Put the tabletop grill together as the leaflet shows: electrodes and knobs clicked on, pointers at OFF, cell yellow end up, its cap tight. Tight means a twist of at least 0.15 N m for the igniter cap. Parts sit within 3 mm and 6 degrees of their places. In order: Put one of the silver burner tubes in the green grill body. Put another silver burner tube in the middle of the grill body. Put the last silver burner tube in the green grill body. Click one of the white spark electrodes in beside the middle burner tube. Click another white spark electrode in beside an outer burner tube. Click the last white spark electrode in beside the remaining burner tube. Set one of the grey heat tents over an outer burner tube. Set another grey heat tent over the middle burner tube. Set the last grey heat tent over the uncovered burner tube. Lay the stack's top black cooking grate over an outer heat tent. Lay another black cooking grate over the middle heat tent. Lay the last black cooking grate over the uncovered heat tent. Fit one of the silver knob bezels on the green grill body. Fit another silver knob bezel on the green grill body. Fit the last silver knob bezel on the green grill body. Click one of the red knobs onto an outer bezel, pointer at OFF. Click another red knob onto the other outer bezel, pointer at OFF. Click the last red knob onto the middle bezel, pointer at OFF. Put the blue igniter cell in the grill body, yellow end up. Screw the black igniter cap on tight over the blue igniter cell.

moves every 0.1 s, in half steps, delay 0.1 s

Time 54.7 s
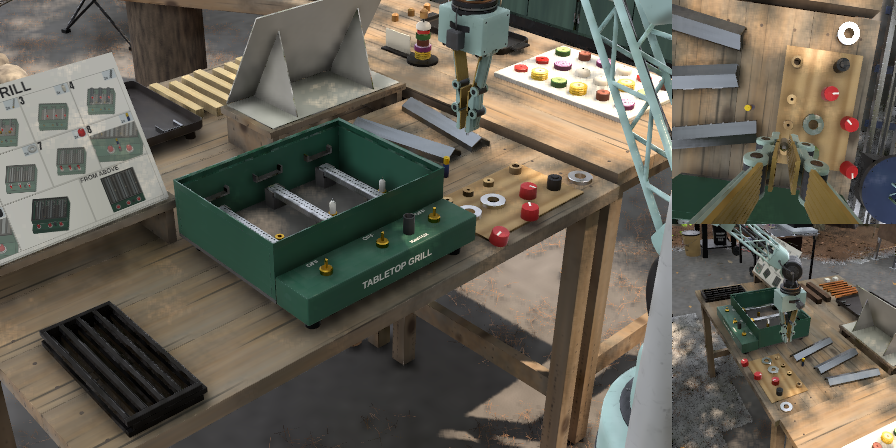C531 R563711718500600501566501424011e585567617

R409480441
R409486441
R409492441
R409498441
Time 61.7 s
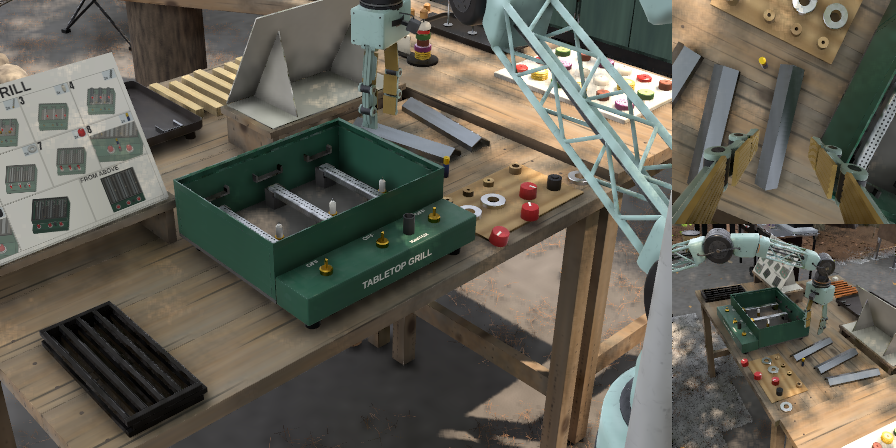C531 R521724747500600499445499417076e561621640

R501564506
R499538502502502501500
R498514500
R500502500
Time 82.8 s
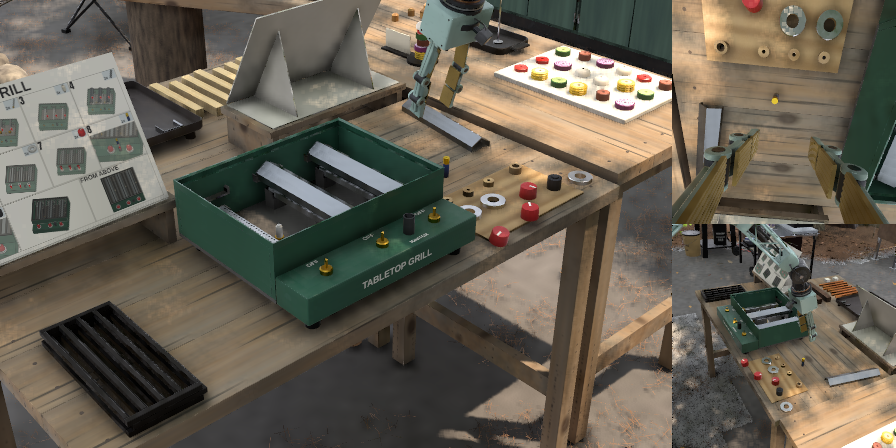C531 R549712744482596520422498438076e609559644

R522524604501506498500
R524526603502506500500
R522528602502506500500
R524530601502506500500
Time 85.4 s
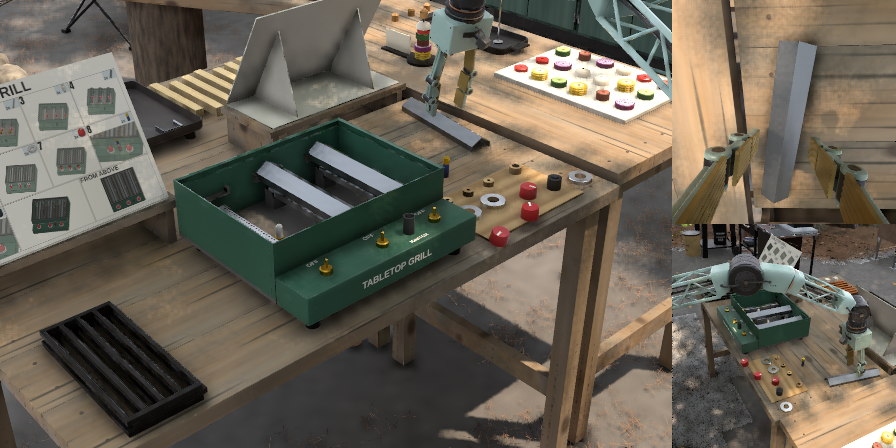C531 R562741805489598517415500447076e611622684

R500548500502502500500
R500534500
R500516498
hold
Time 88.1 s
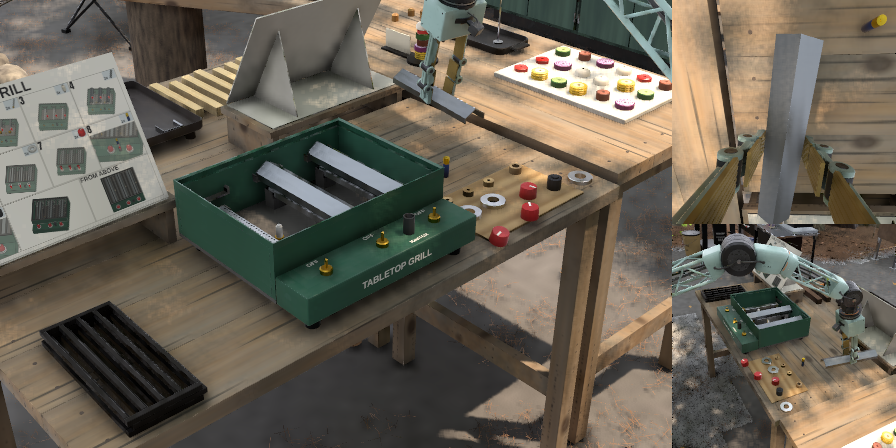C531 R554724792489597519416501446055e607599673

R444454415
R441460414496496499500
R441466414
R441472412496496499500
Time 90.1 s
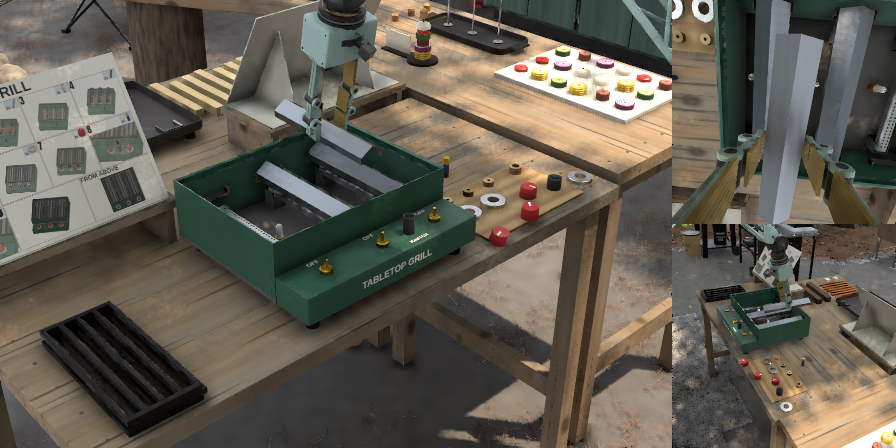C531 R489705696487598517422501438055e574559615

R438496410
R438498408498496500500
R438500408498496500500
R440504408
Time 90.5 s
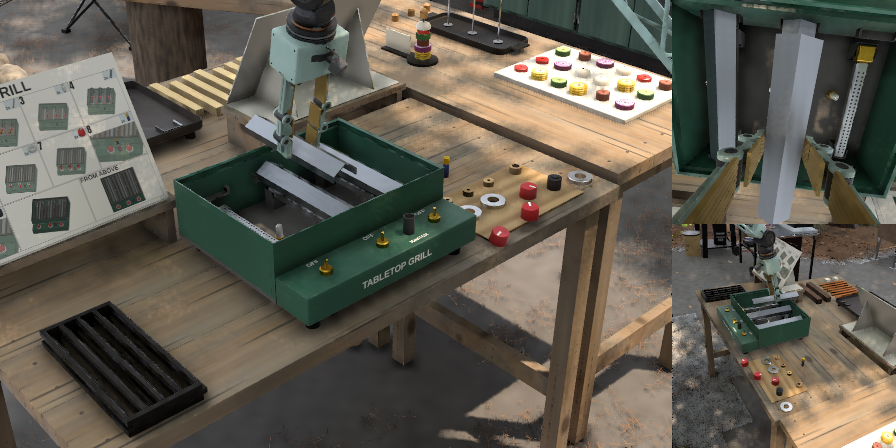C531 R475705677487598517423501436055e567558605

R441508412498498500500
R444512415
R448518424
R463524445499498502500
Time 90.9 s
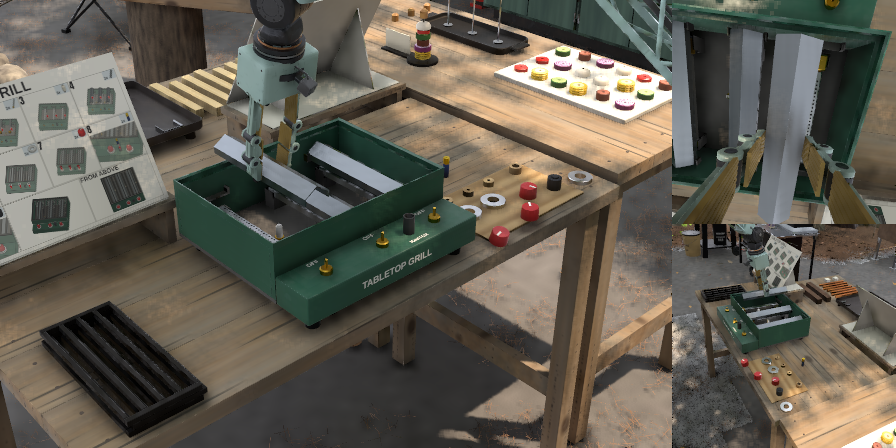C531 R463707658488598517424501435055e559560596

R480524468
R492514485
hold
hold
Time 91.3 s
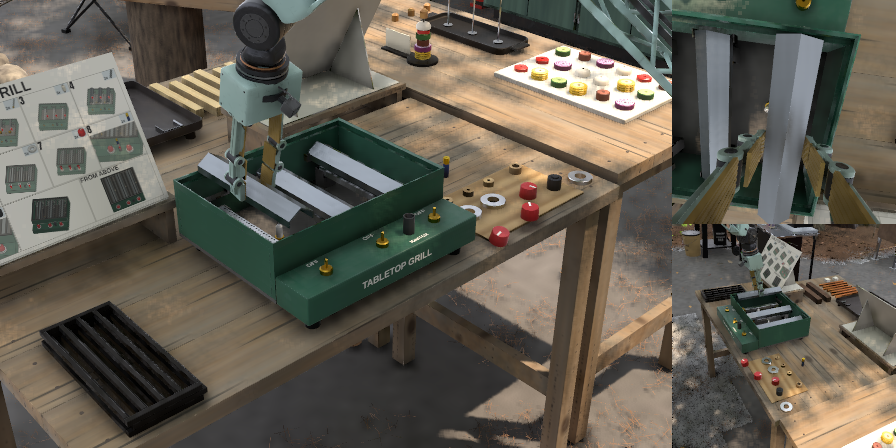C531 R458711652487598517424501435055e557562594

R500498502
R500502502
R502520500
R502538500
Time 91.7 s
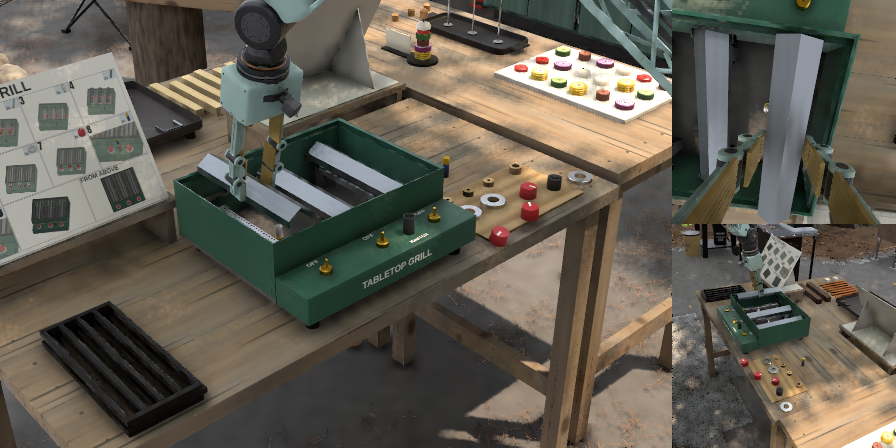C531 R458711652486598516424500435055e556563594

R500550500
R500550500
R500542500
R500528500
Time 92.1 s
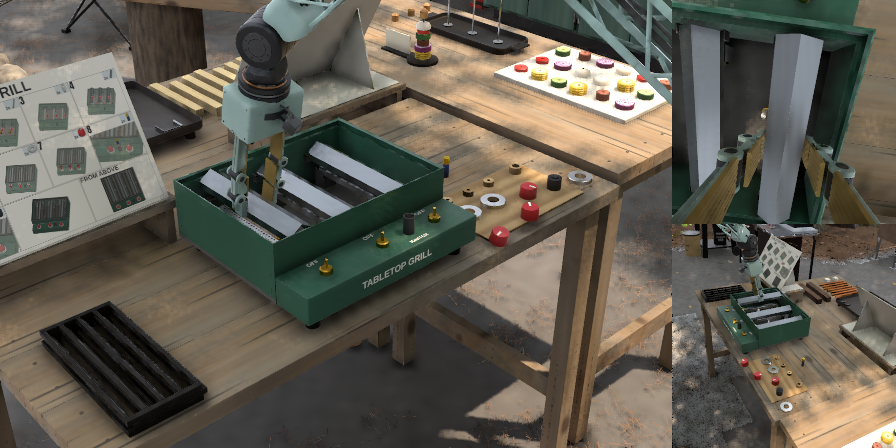C531 R459722652487598516424500435055e553568596

R502520500498500500500
R502518500
R500512500
R500502500
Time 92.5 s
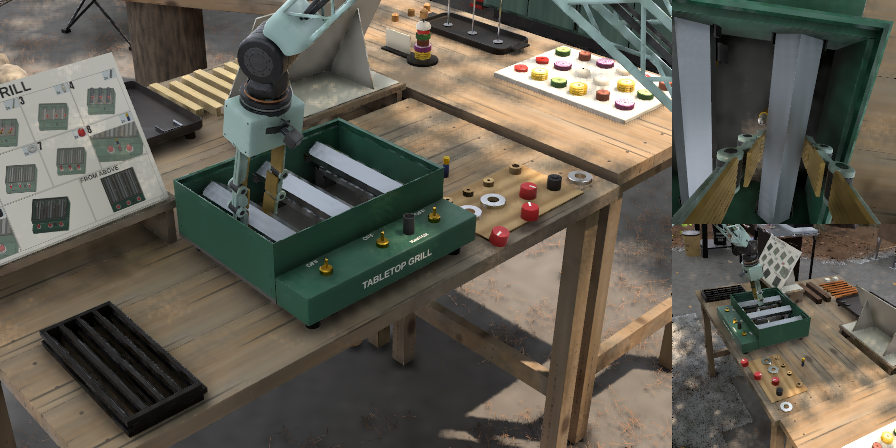C531 R459727652486598515424500435055e552569597

hold
hold
R500502500500500500514
R500502500500500500512
hold
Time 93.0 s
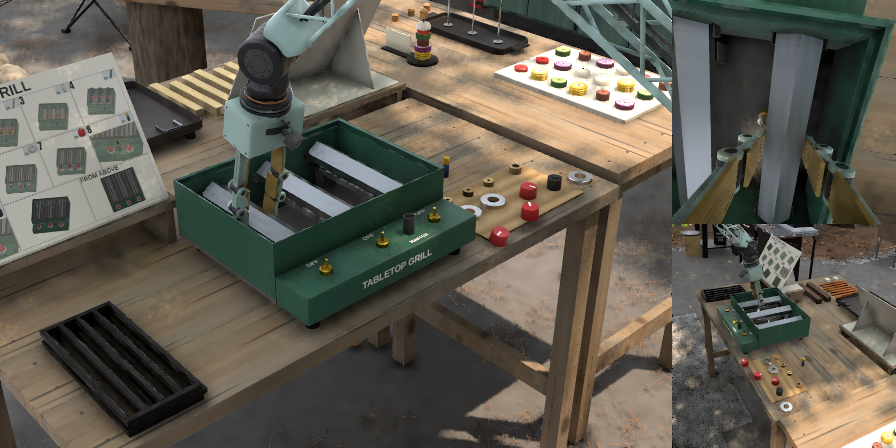C531 R459727652486598515424500435056e551570597

R500502500
R500496500
R500480500
R500458498
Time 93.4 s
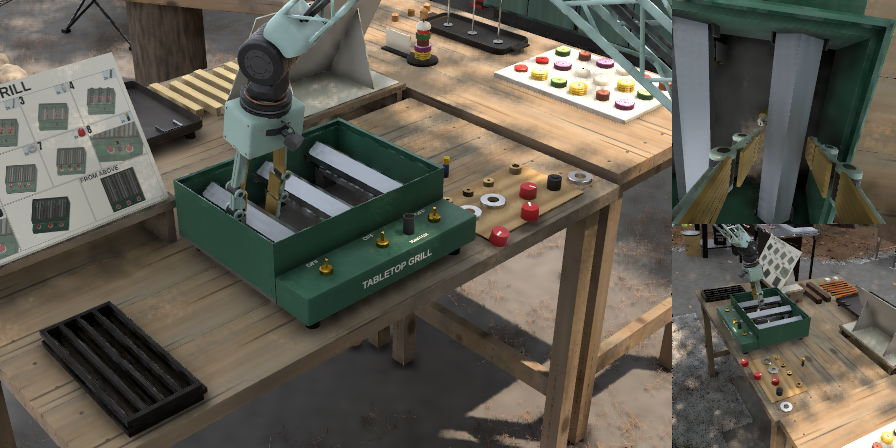C531 R459726652486598515424500435068e552569597

R499436496
R494426491
R484428479500500498500
R477440465497500497460
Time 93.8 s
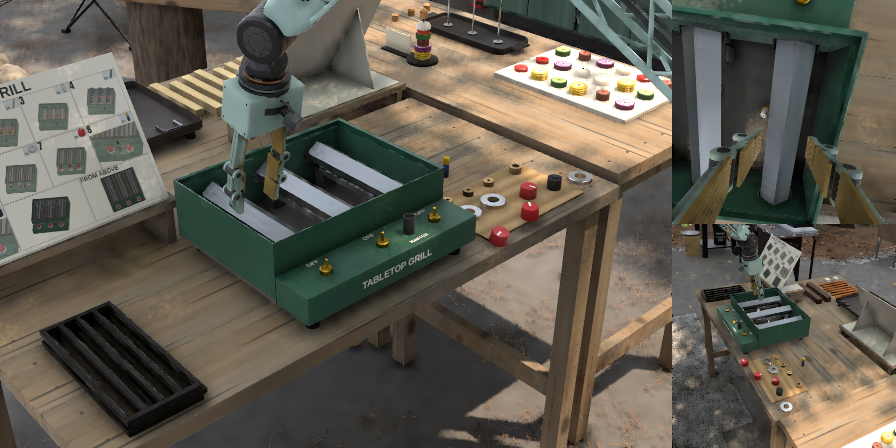C531 R458713651486598516424499435068e556562593

R466458449497500495460
R457470437495500495460
R447488423495500495460
R441502414495500495469
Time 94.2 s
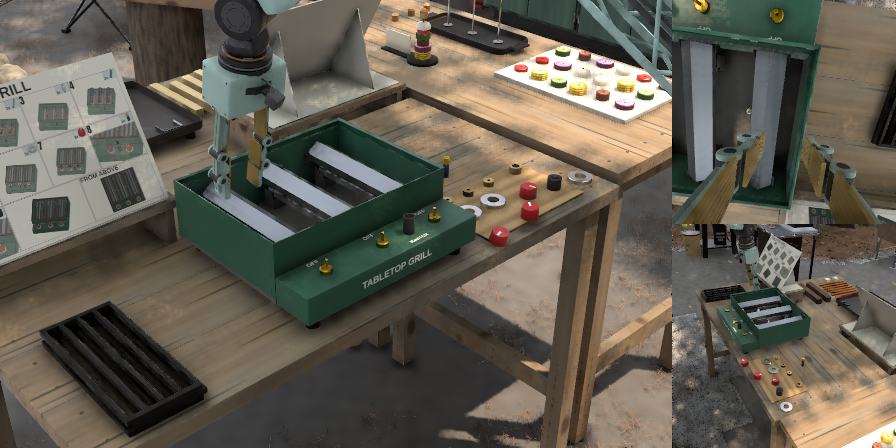C531 R451704641488598513424500435050e554562588

R437512407495500495500
R437520407495500495500
R437526407493500496500
R437530407493500498500
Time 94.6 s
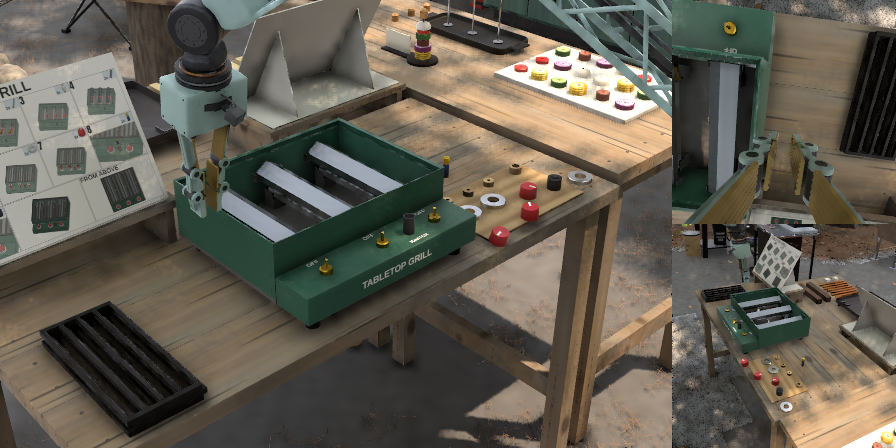C531 R437706620493599510424501435019e542572578

R438534410493500498500
R440536410493500498500
R440538410493500498500
R440540410493500498500
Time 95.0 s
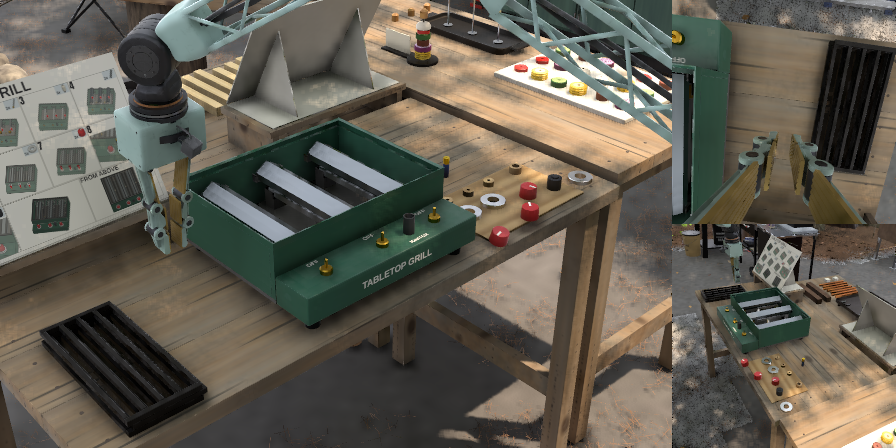C531 R424713600497600506424501436019e530584569

R441542412493500498500
R444548415494500500500
R447554423494500500500
R454556433
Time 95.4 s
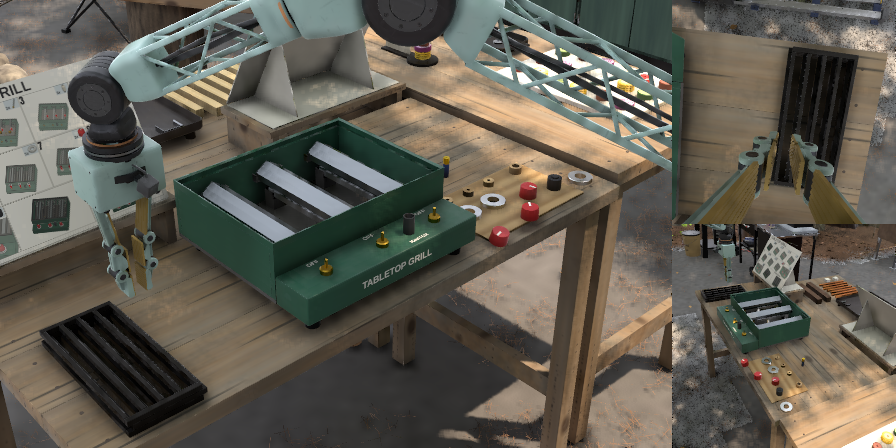C531 R411722581500600502423502436019e520601561

R468552456496500501500
R483540475
R492524492
hold
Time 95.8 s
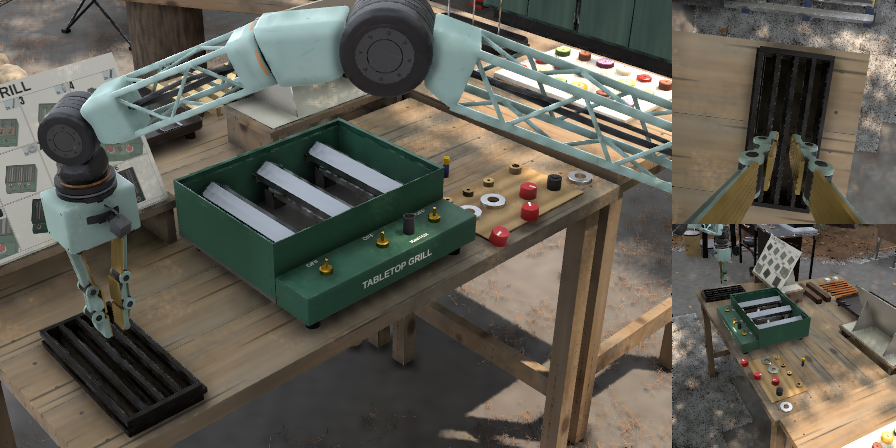C531 R406732573502600501423502436019e515611558

hold
hold
R500520502
R502538500
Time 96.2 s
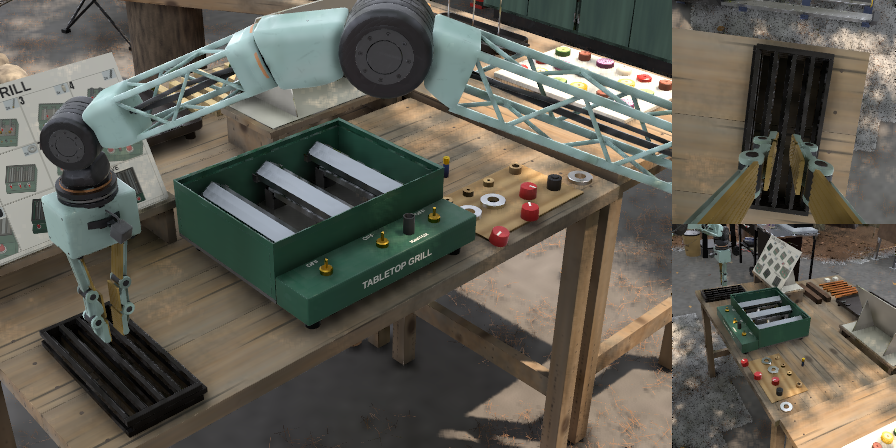C531 R405733573500600500423500436019e515610558

R502552500
R502550500500500502500
R500544500
R500532500
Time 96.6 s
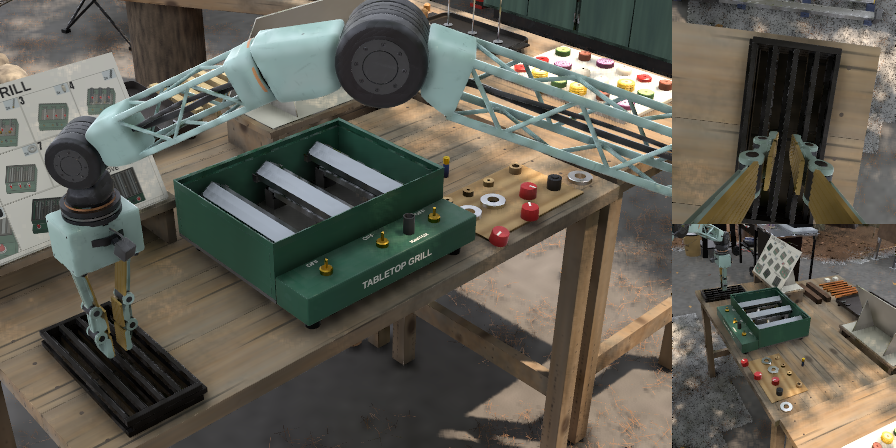C531 R406742573500600500423500436019e514614558

R500514500
hold
hold
hold
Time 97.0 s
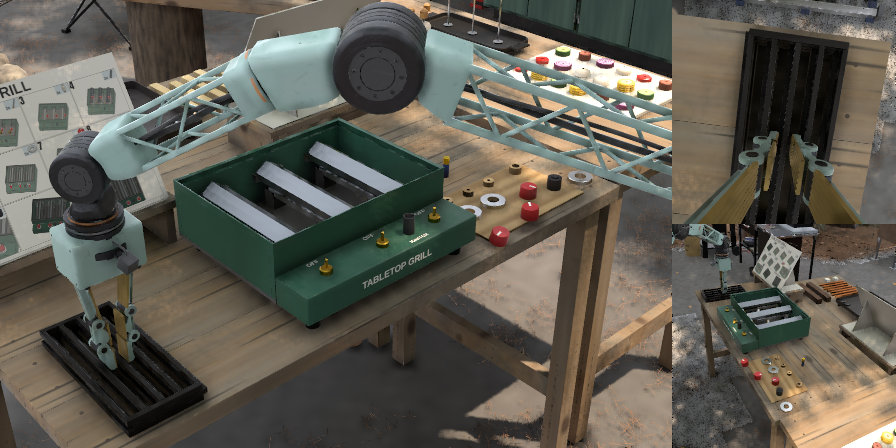C531 R406746573500600500423500436019e514616558

R500500500498500500481
hold
hold
hold
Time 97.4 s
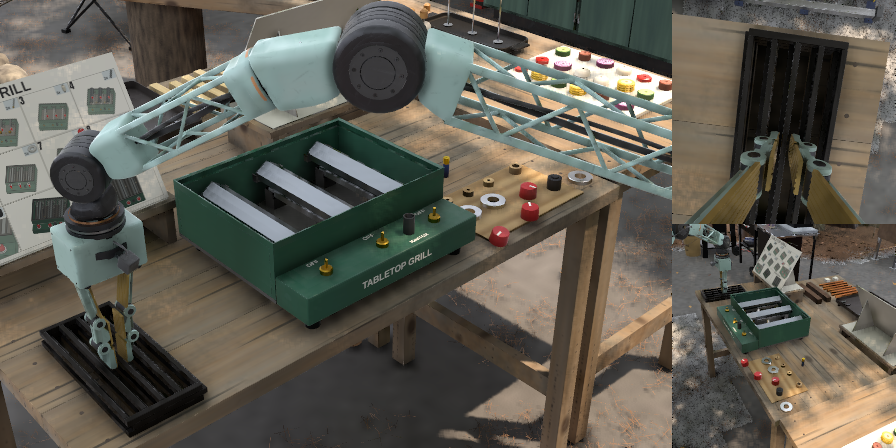C531 R406746573500600499423499436010e514616559

hold
hold
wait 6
R502480500
R505460503
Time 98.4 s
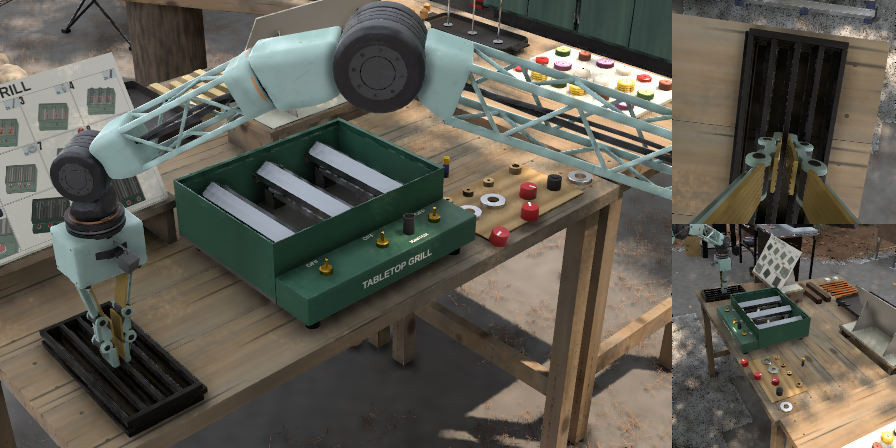C531 R406746573500600499423499436007e514615559

R510434516
R518418531
R531420550
R541422564
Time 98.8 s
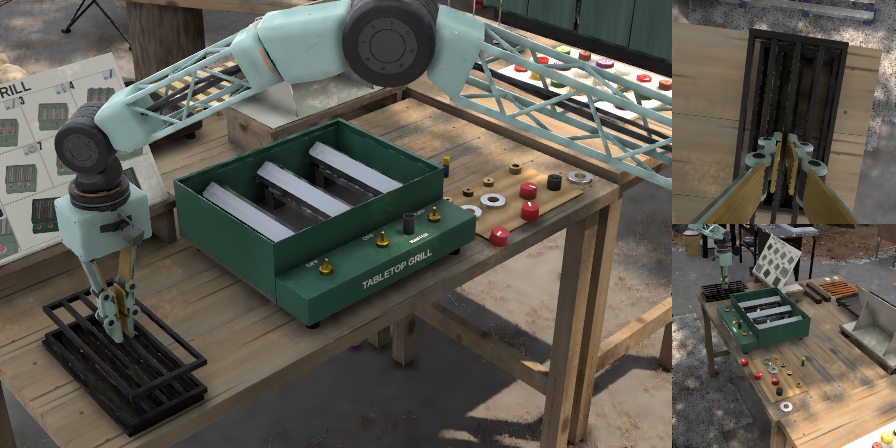C531 R410732579499600500424499435007e519603562

R548434575
R551440578
R552446582501500498500
R552448584
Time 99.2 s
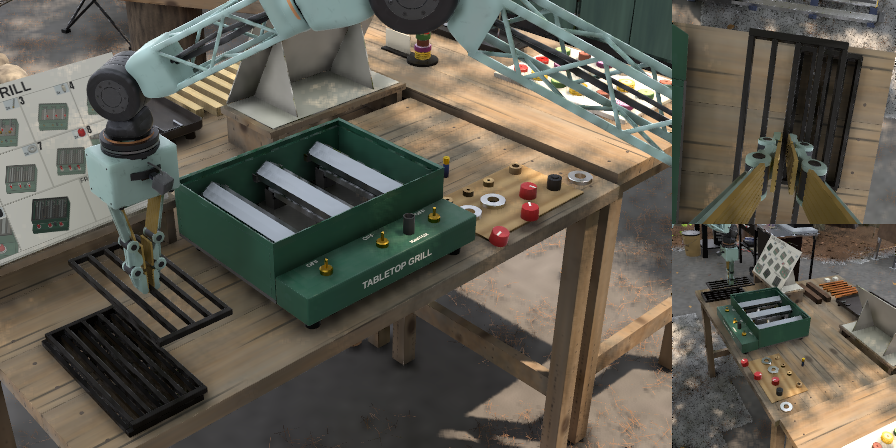C531 R420720595498600499424498435007e528590571

R554450583
R555454585
R555458585
R555460585
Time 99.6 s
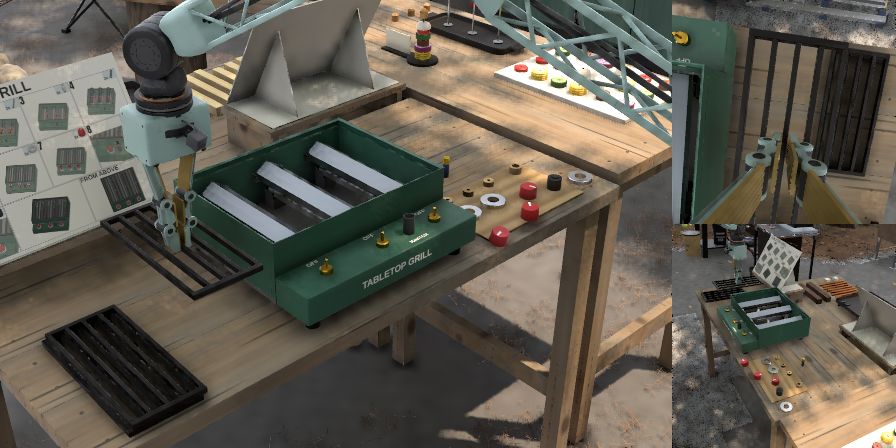C531 R432712613499600499424498435007e536580580

R555462585501500498500
R555464585
R556466589
R557472589500500498500
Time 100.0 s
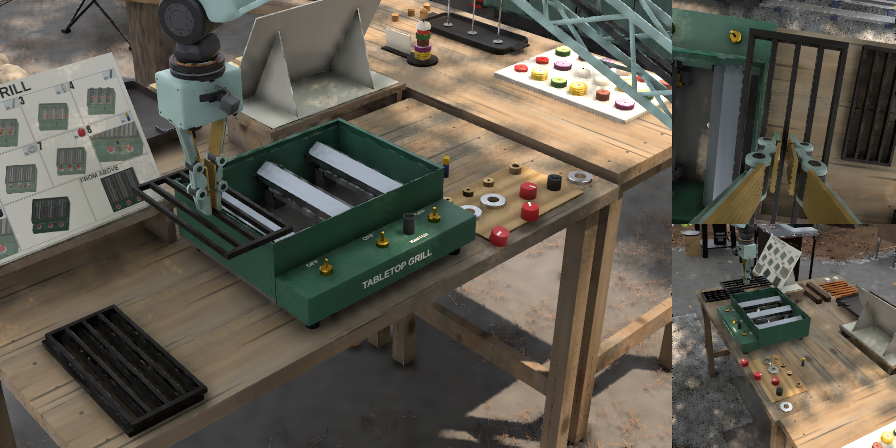C531 R444705632499600500424499435007e545574590

R554480583
R551490578
R541504564
R533516549
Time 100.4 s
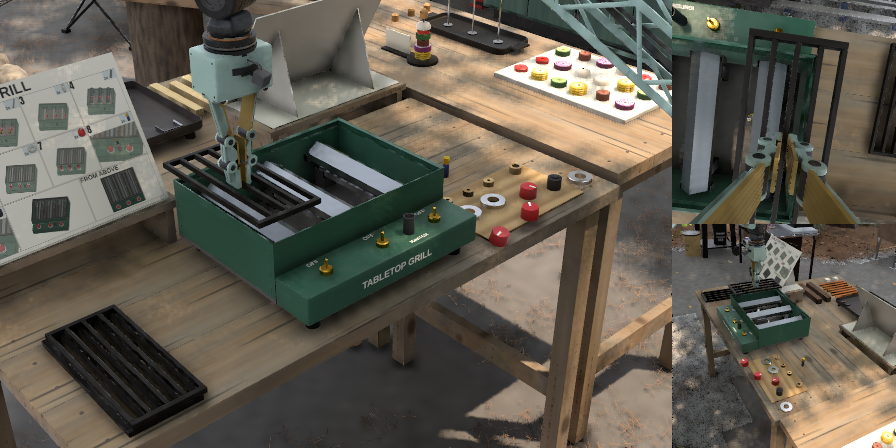C531 R455704648499600498424498435007e551571599

R520526530
R510528514
R503516503
hold
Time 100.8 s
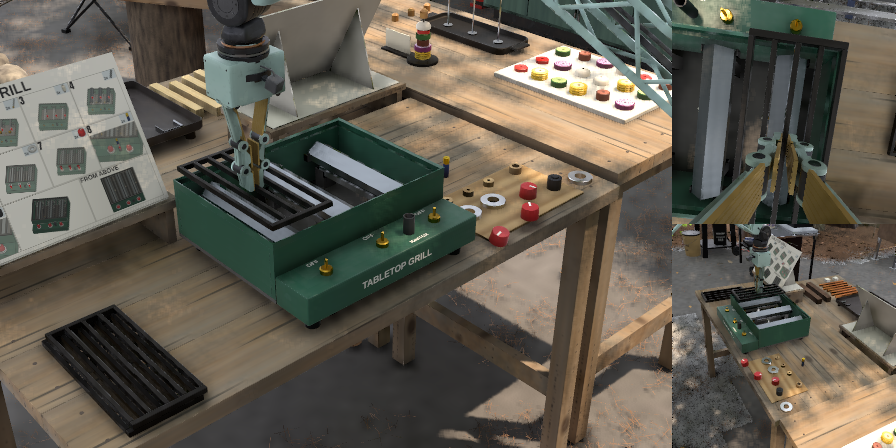C531 R457710652500600499424499435007e551573602

hold
hold
R500508502
R501520504
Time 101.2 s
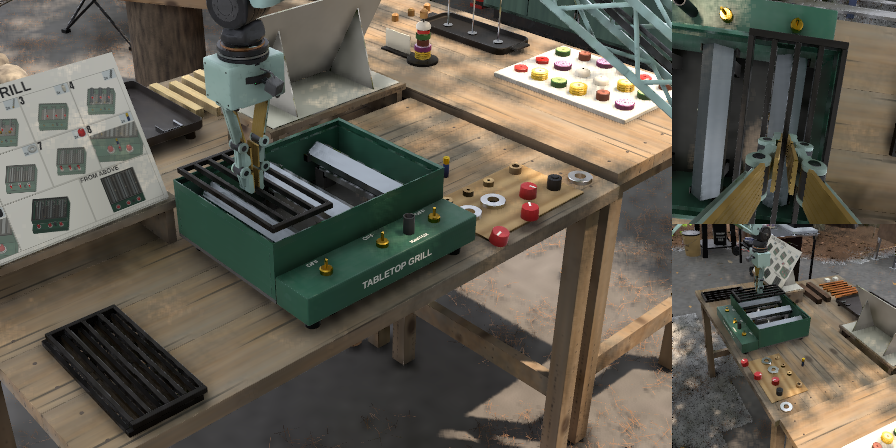C531 R457711652500600499424499435007e550574602

R501524504500498500500
R502516500
R500512498
R497512497
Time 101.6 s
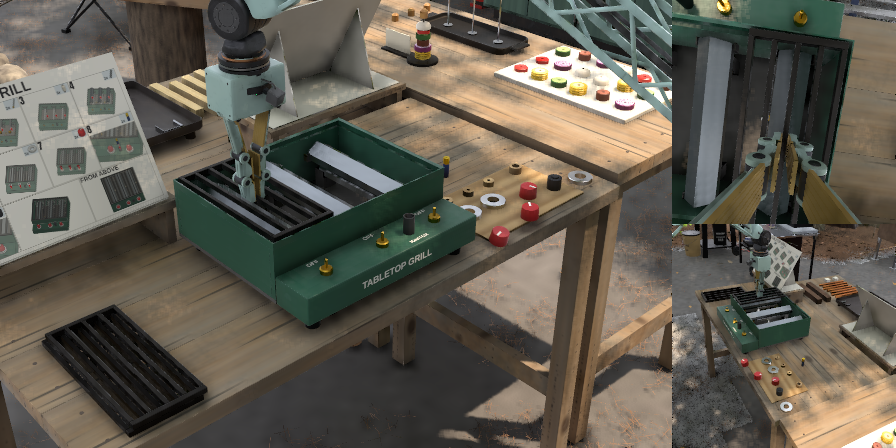C531 R457716653500600499425499434007e549576603

R498506499
hold
hold
R500506500500500500514
R500506500500500500511
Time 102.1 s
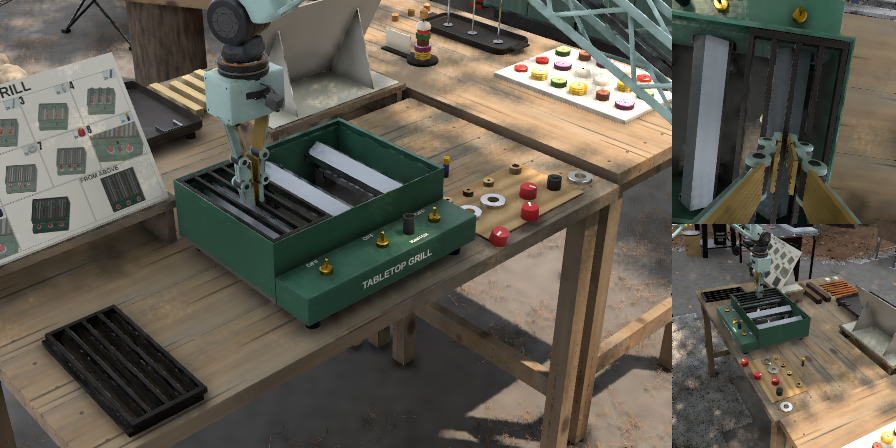C531 R457717653500600500425500434007e548577603

hold
R502500500
R502488500
R500470498
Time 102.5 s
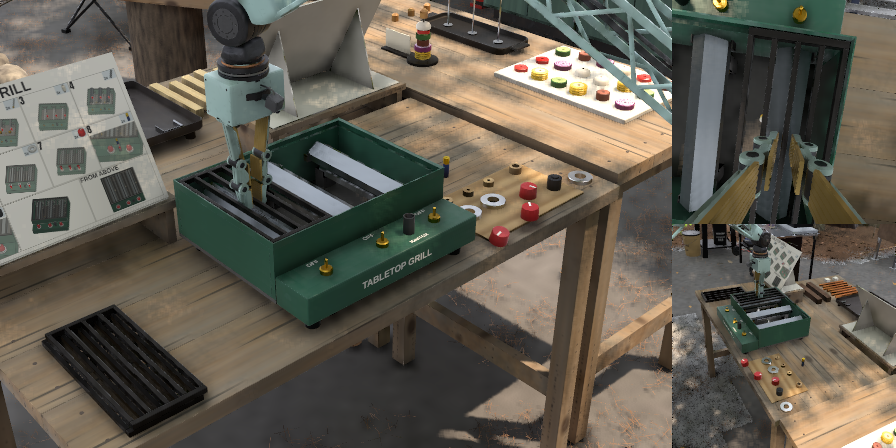C531 R457717653500600499425500434019e549577603

R496454491
R486452479
R473462457
R459474434
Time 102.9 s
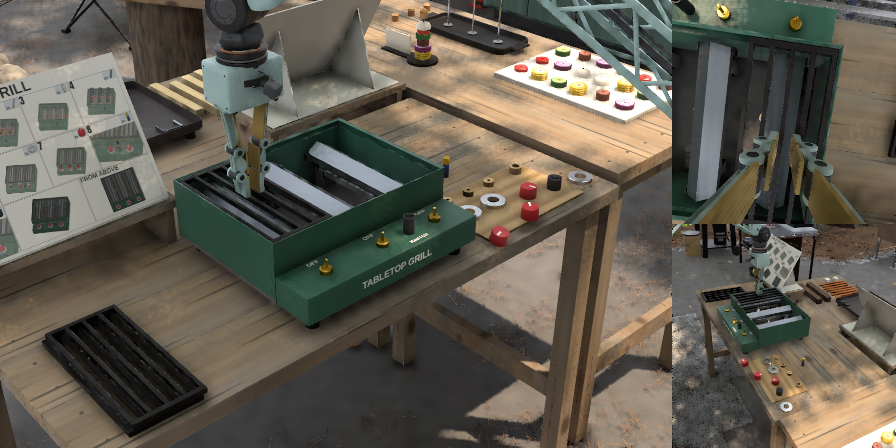C531 R455708650499600500425499434019e550573599

R448492418
R444506411
R442516408500502500500
R441520406
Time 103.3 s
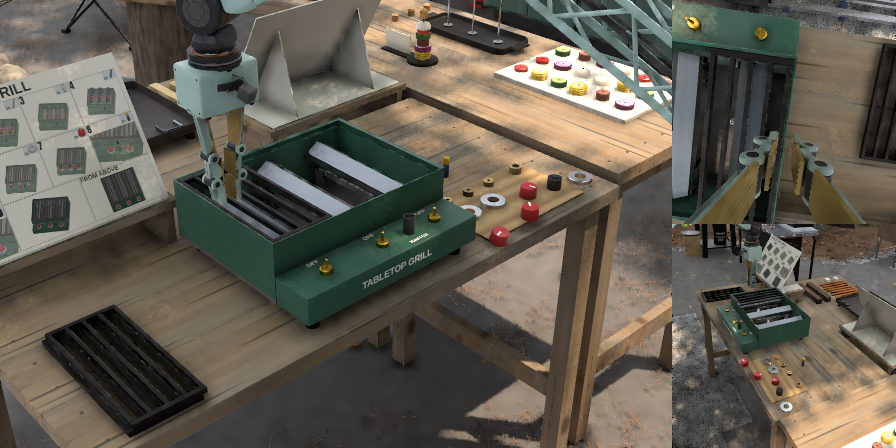C531 R444707632500600500425500434019e543576589

R443524407
R444528409
R444530411
R442532409
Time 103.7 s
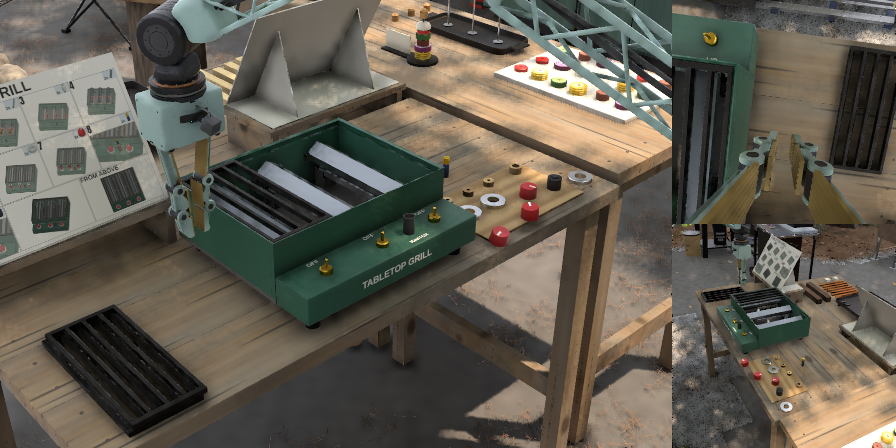C531 R432712612501600500424501435019e534583578

R442534409
R444534411
R445538415499502502500
R445544415
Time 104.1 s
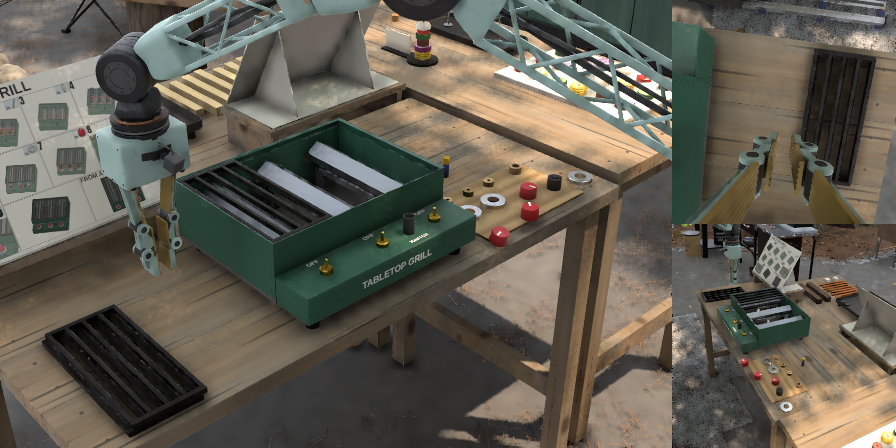C531 R420719593501600500424501435019e525593568

R449548420
R455552427
R465552445
R479546466
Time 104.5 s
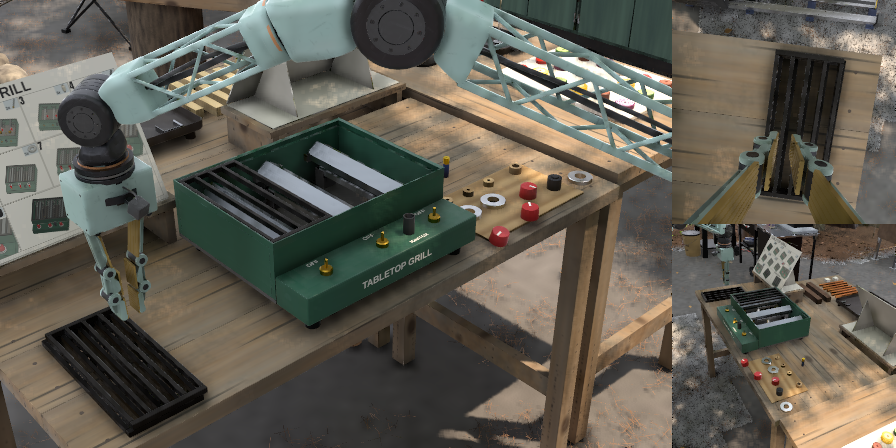C531 R409730576501600500423501436019e517606560

R490530486
hold
R500502502
hold
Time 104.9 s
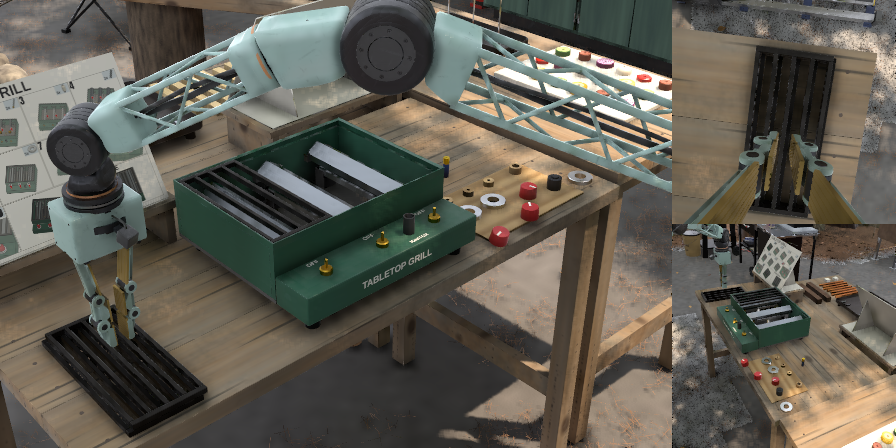C531 R407735573501600500423500436019e516609559

hold
R500522500
R498540500
R498554500
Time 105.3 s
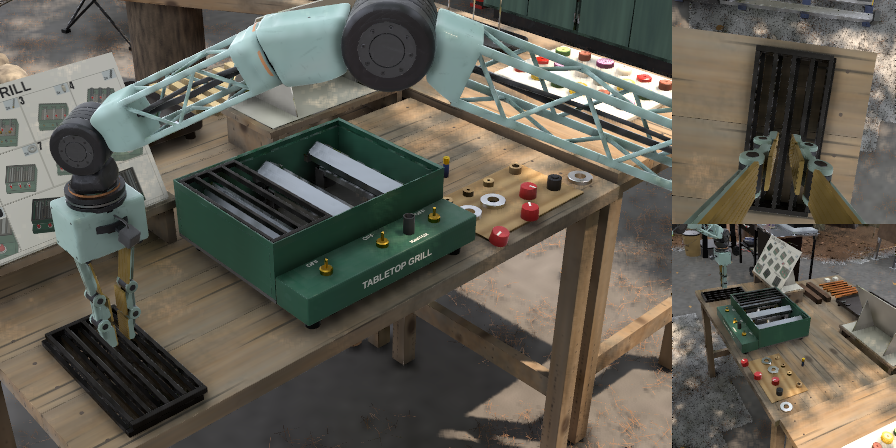C531 R408736573500600500423500436019e516609559

R500550502
R500540502
R500532500
R500514498
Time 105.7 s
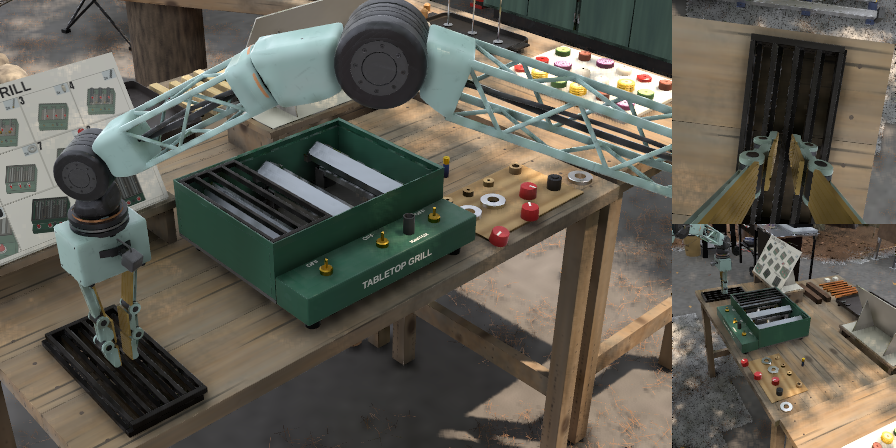C531 R407748574500600500423500436019e514616559

hold
hold
R500500500500500502481
hold
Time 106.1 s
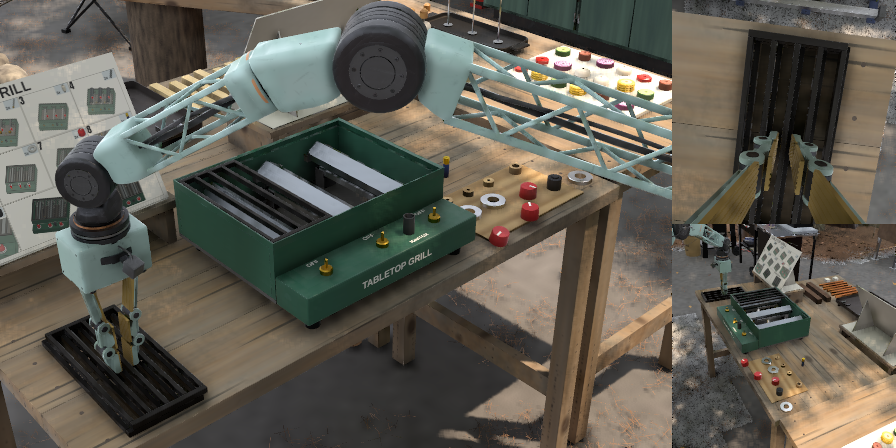C531 R407749574500600500423500436019e514616559

hold
hold
R498498500
hold
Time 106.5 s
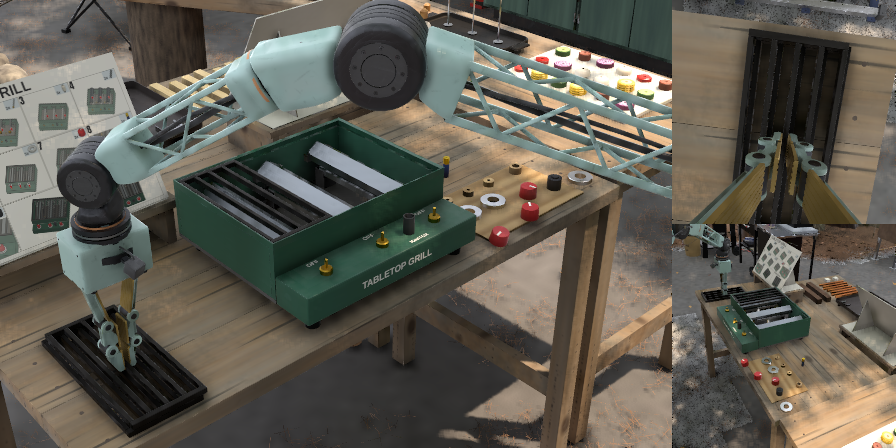C531 R407749574499600500423500436007e514615559

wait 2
R500476500
R501452504
R507420513
R516402521
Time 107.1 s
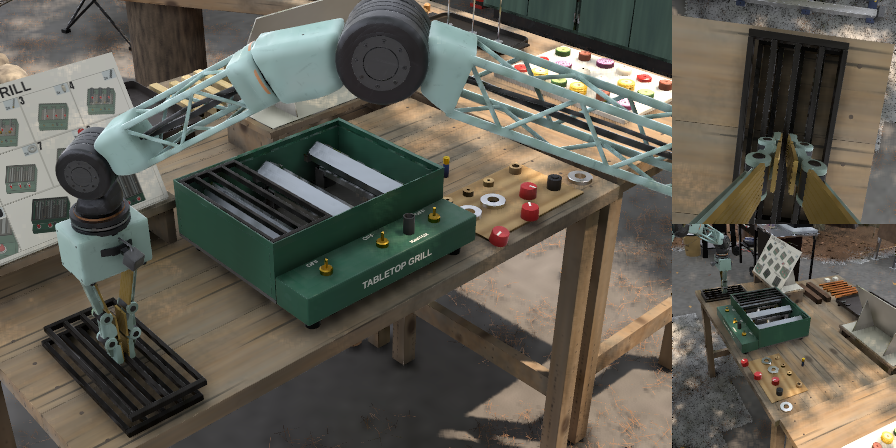C531 R408741575499600500423499436007e516610560

R527402534
R537410548
R547428562
R553434571
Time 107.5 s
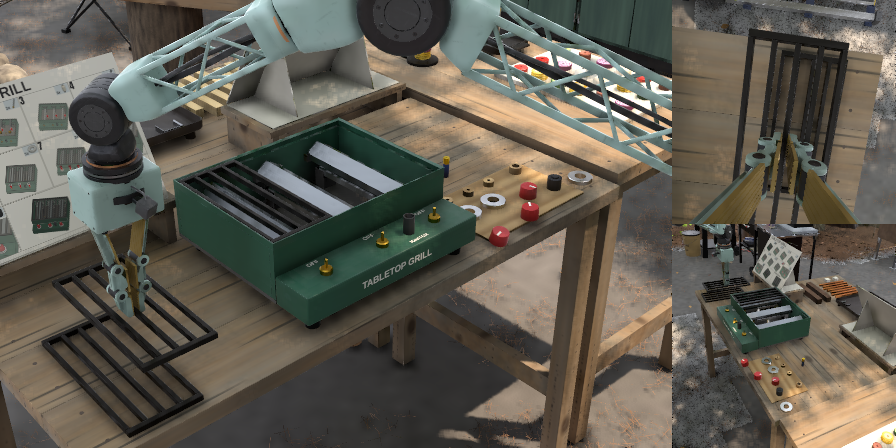C531 R415724584498600500424499435007e524594565

R559442578
R562450581
R563458585
R563462587501500496500
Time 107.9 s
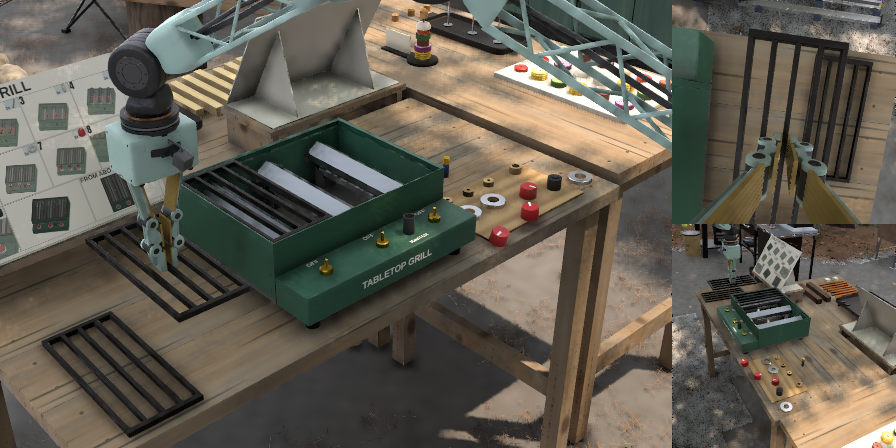C531 R428714601498600499424498435007e534581574

R566468589
R565472587501500498500
R567474586
R566476589
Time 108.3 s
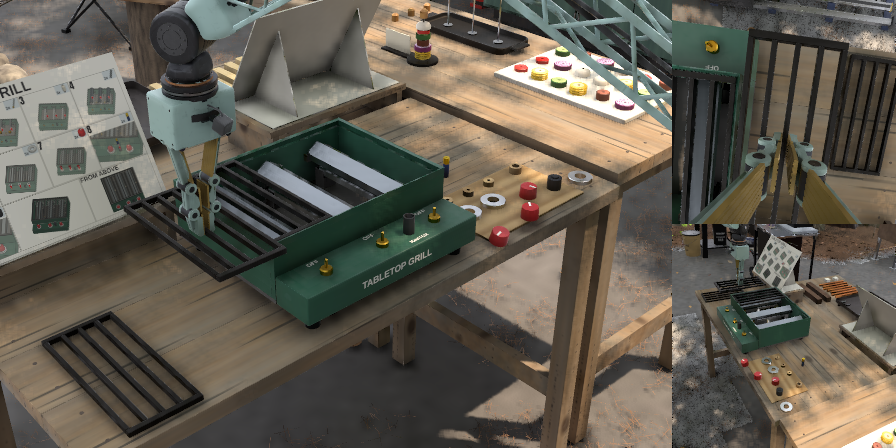C531 R442709620498600500424499435007e543572584

R566480589
R566482589
R568482588
R566482589
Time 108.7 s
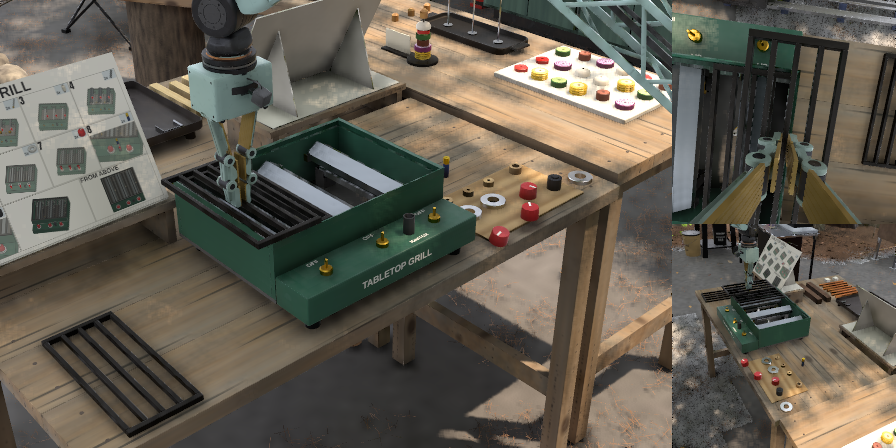C531 R457706639499600500424499435007e552567594

R566486589501500498500
R566488589
R568490588
R567496586
